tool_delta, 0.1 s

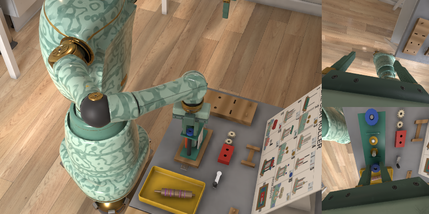R 77 1121 875, -1 100 -2, 97 0 -22, 24. L 247 1010 1390, 0 100 0, -37 0 -93, 110. Base. Camera 1280, -1 75 66, 100 2 0

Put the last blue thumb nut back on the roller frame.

R500500502499500518490 L500500500 B500500500
